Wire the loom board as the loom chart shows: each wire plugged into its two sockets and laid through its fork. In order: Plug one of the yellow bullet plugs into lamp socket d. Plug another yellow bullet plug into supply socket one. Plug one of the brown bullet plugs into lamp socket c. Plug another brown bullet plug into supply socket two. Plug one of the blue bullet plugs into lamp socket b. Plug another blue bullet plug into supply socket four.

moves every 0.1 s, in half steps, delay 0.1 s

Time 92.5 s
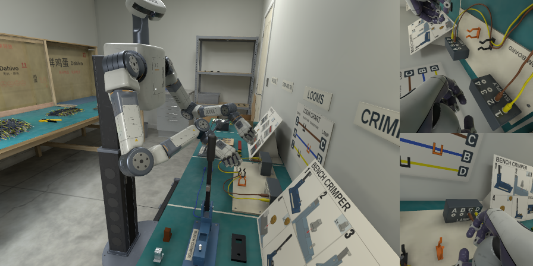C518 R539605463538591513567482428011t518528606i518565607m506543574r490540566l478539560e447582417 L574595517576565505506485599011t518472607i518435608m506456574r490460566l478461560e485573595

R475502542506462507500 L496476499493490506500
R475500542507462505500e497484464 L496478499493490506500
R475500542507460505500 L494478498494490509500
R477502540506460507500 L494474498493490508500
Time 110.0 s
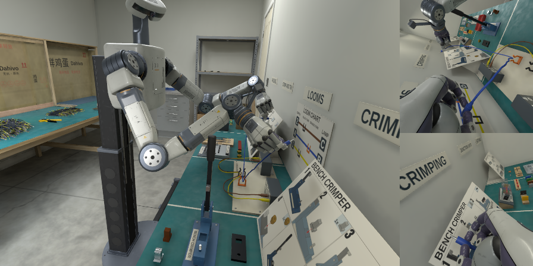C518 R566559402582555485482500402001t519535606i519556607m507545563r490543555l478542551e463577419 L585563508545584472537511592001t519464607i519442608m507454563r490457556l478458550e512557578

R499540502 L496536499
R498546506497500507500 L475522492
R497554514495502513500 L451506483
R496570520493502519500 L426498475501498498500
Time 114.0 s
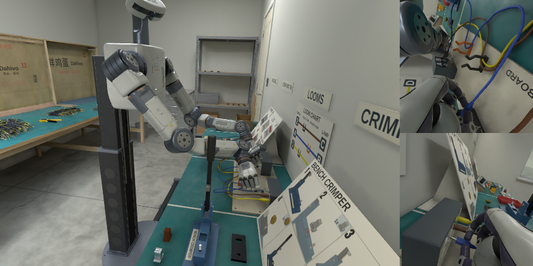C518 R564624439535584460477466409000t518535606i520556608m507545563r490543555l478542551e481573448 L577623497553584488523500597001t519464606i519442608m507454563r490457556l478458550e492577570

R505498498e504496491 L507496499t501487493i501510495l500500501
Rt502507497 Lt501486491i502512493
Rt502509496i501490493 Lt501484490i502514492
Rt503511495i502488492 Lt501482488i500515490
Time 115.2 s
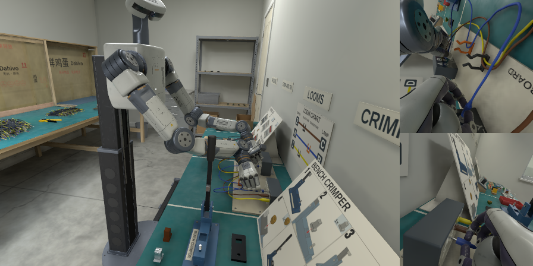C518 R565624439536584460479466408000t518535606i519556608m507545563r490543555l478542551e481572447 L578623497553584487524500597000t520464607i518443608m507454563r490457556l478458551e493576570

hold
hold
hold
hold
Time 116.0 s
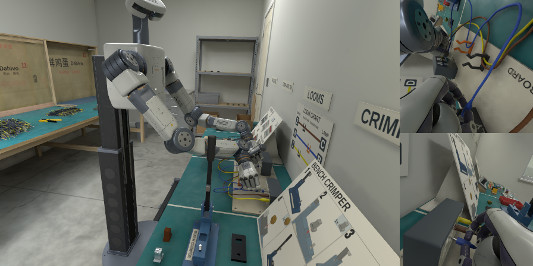C518 R565624439536584460479466408000t518535606i520556608m507545563r490543555l478542551e481572447 L578623497553584487524500597000t520464606i518443607m507454563r490457556l478458551e493576570

hold
hold
R507498499500498500500 L505498498498504495500
R512496498t504519488i504482486e511492494 L510498497496508488500t501480485i504517489
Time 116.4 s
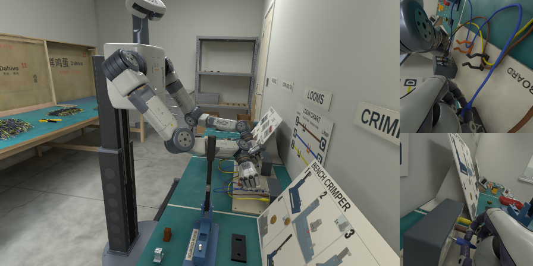C518 R565624439536584460479466408000t518535606i519556608m507545563r490543555l478542551e481572447 L578623497553583487524500597000t520464606i518443607m507454563r490457556l478458551e493576570

R512496498500498500500t504520488i504481486 L512500498493502480500t500479485
L512500498491494473500
R507498499498498499500 L508500501493490469500
R512498498499494497500e506494491 L510498502493490469500
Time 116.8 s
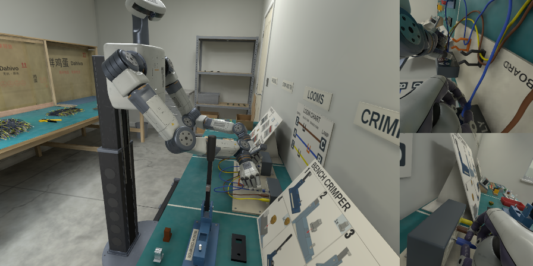C518 R566623439536584461480466408000t518535606i519556608m507545563r490543555l478542551e482571446 L579623497566574484524500597000t520464606i518443607m507454563r490457556l478458551e489578571

R515498500499494497500 L514498501493490474500
R516498498501494498500 L516498502496490479500
R515496500501496498500 L516494502496492488500
R515494500 L516492502
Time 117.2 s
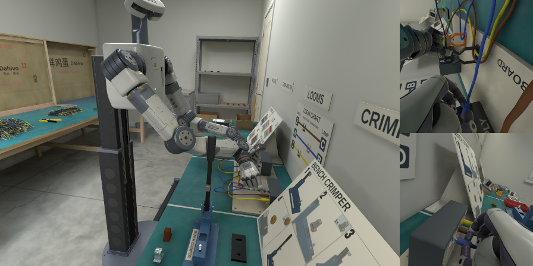C518 R566623439539584462483466408000t517536606i519556608m507545563r490543555l478542551e482571444 L579622497578561486518500598000t520463606i518442607m507454563r490457556l478458551e482582572

R516498504 L517494505499498497500
R515502506 L517502507
R516504502 L516506504
R515506500 L514508501
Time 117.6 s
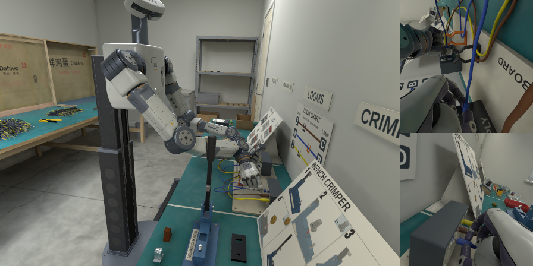C518 R567623439539584462483466408000t517536606i518556608m507545563r490543555l478542551e482571444 L580622497579560486517500598000t520463606i518441607m507454563r490457556l478458551e482582572

R515502495 L516504498
R516498493 L515500495i504519488
R516494498 L515498500
R516494502 L518496503
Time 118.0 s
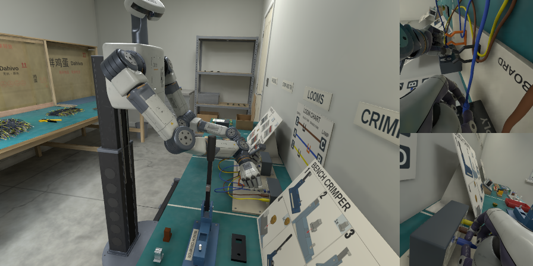C518 R567623439539584462484466407000t517536606i518556608m507545563r490543555l478542551e482571444 L580622497579560486517500599000t520463606i518441608m507454563r490457556l478458551e482582571

R515498506 L519498507
R512500507 L519502507
R512504503 L517506505
R512506498 L517506500
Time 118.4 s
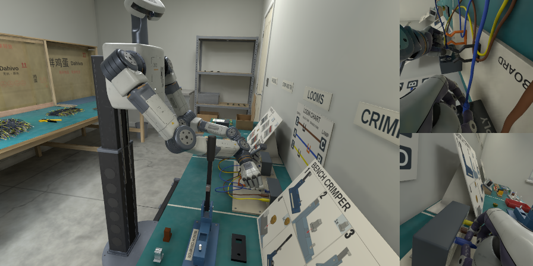C518 R568623439539584462483466408000t517536606i518556608m507545563r490543555l478542551e483570445 L580622497579560486517500598000t520463606i519441608m507454563r490457556l478458551e482582572

R512502496 L518504499
R513500494 L517500496
R514496497 L518498499
R514494501 L518496503t499480486i504520488
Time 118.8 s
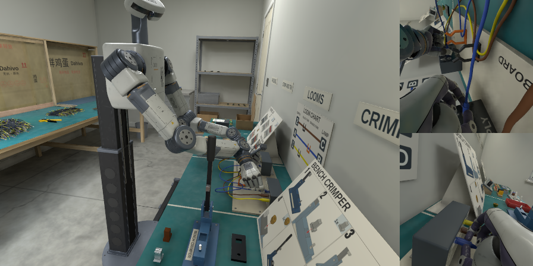C518 R568623439539584462483466407000t517536606i518556608m507545563r490543555l478542551e483570444 L581622497579560486517500599000t520463606i519441608m507454563r490457556l478458551e482582571

R516496504 L517498507
R515500506 L514502508
R516504502 L515506506
R516506498 L514508501
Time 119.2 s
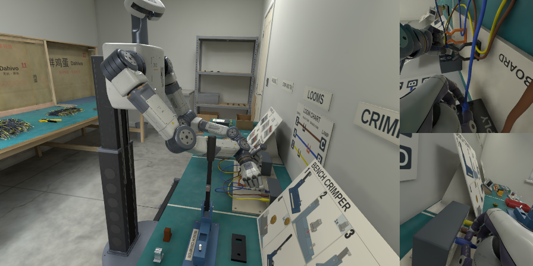C518 R568623439539584462483466408000t517536606i518557608m507545563r490543555l478542551e483570445 L581622497579560486517500598000t520463606i518441608m507454563r490457556l478458551e483582571

R515502495 L514504497
R516500493 L515502495
R517500496 L515502500
R517500500 L516502502
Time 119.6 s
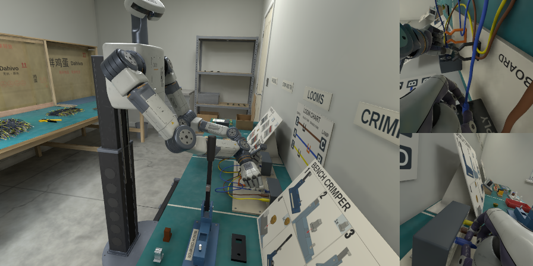C518 R568623439539584462483466408000t517536606i518556608m507545563r490543555l478542551e483570445 L581622497579560486517500599000t520463606i518441608m507454563r490457556l478458551e483581571

hold
hold
R510500502 L509502504t498480486i504520487
R504500501 L503500503
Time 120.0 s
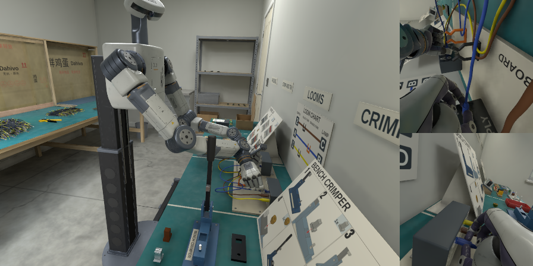C518 R568623439539584462483466408000t517536606i518556608m507545563r490543555l478542551e483570445 L581622497579560486517500598000t520463606i518441608m507454563r490457556l478458551e483581571

R499500504 L499502504
R494500504 L497500503
L497500503t502482488i504521485
L497498501
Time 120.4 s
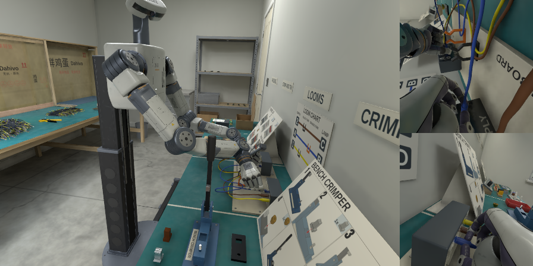C518 R567623439540584462484466408000t518536606i518556608m507545563r490543555l478542551e482571444 L581622497579560487517500599000t515462605i519441609m507454563r490457556l478458551e482582572

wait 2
R497500501t502510495i502489493 L500498500t502491495i502512493
R500500500t500501500i500499500 L500500500500498500500t501500500i500501500
Rt500498500i500502500 Lt500502500i500498500
Rt500495501i499504500 Lt500504501i500496500
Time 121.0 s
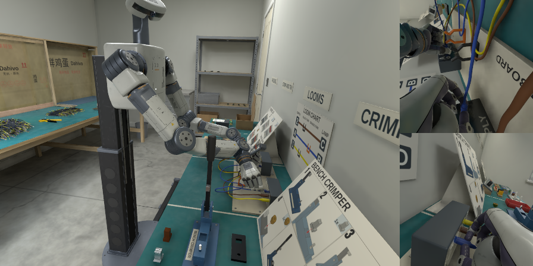C518 R567623439539584462484466407001t518535607i518557609m507545563r490543555l478542551e482571444 L581622497579560487516500599000t514462604i518440610m507454563r490457556l478458551e482582572

R500498500t500492500i499509499m500499503r500499502l500499501 L500498500t500508502i499493499m500501503r500501502l500501501
R498492499t499493500m500499507r500498506l501498505 L497494501t502508502i499495498m500501506r500502505l500500503
R494484500t499498499i499504499m500498507r500499504l500499503 L493486501t503505501i499498499m500500506r500501504l500501503
R488476502m500500506r500497504l501499505 L488476502m500500506r500503504l501502506
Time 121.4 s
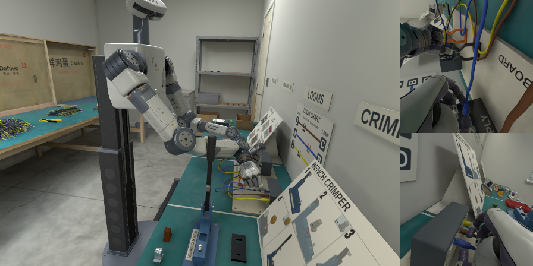C518 R567622439539584462484466407012t518527607i517566608m507544568r490541559l478540554e482571443 L581621498579560487516500599011t515470606i517434608m507456567r490458559l478458553e481582572

R482464501i500499500m499500504r500499505l501499504 L481460503t502500500i500501500m500501505r500502504e481508505
R477452504m499500503 L474448507t500506500i499495500m500501504l500500503
R467438502m500500502r500501503e485504462 L464432514t499512502i498487501r500500502l500500502
R458424498501500498500t499494500i499506500l500500501e483502452 L457420526501500503500r500500502
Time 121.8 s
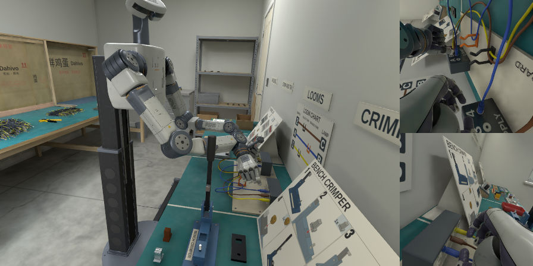C518 R563613440539584462484466407010t517529606i517565608m506543573r490540565l479539558e479573439 L576612499579560487516500599016t516475607i517431608m507456573r490460564l478460558e478583574

R449420488509500493500t498488502i498514501r500500501e462516450 L454416544501500509500t499508501
R442422479516498487500e434534465 L455420559502500516500r500499501
R437422468520498482500t499492502e421540477 L454426568503502519500i500499500
R436422461523500481500e422534480 L456428573503502519500t500501500
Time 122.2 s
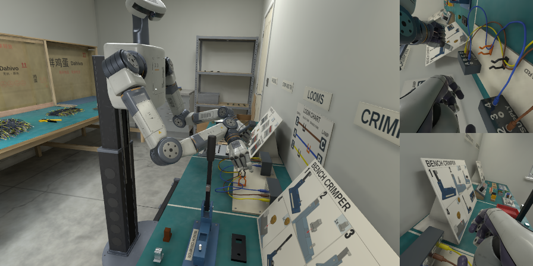C518 R552596437546584470483475405028t516517608i516578609m506543574r490540566l478539559e470577429 L566594509574566488516500599031t515485608i516421609m507456574r490460565l479460559e473583582

R439428463520500482500t500498500e433524484 L458432572503500519500
R444434467517498483500e442518490 L460434568503500519500
R454444471516498487500e454514492 L466446558503500514500
R462456476513500490500e467510497 L473456547502500512500
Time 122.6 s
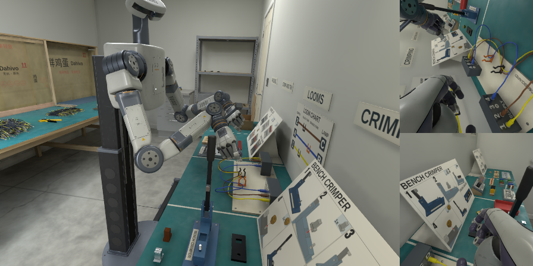C518 R539580430557581484483493402031t516515608i516579609m506543574r490540566l478539559e455582425 L556580524565575489516500599032t515485608i516421609m507456574r490460566l479460559e473578595

R474470485507500492500e477510504 L480470533501500509500
R484480491504500495500e484508509 L489480522501500507500
R493490495503500497500e493504508 L496492511
hold
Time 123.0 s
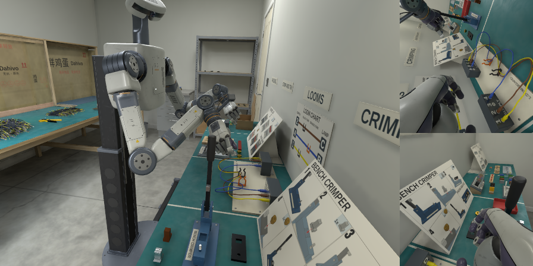C518 R534574427561579489483499401031t516515608i516579609m506543574r490540566l478539559e450584426 L552574530561578490516500599032t515485608i516421609m507456574r490460566l479460559e474574601

hold
R500500500
hold
hold
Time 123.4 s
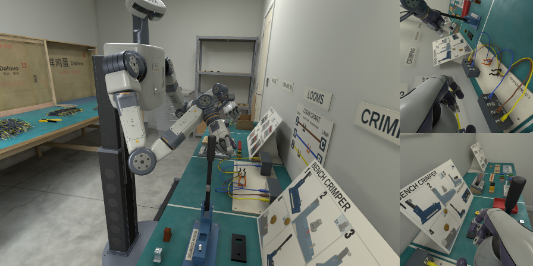C518 R534574427561579489483500401031t516515608i516579609m506543574r490540566l478539559e449585426 L552574530561579490516500599032t515485608i516421609m507456574r490460566l479460559e474574602

hold
hold
hold
hold
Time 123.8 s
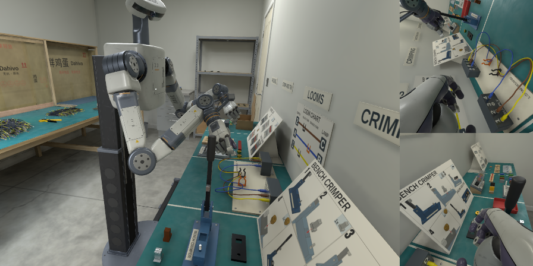C518 R534574427561579489483500401031t516515608i516579609m506543574r490540566l478539559e449585426 L552574530561579490516500599032t515485608i516421609m507456574r490460566l479460559e474574602

done
